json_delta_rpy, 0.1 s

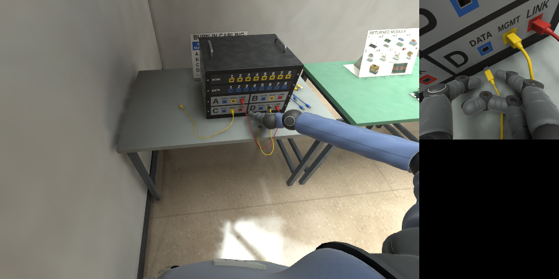R 893 -405 815, 75 -12 -65, -41 -85 -32, 3, tips 0 -28 169, 15 21 178, -15 -25 119. Base. Head -7 49. Camera 133 -18 1564, 64 -8 -76, -13 -99 0

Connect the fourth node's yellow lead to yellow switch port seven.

{"arm": {"position": {"x": -0.1, "y": 0.0, "z": -0.9}}}
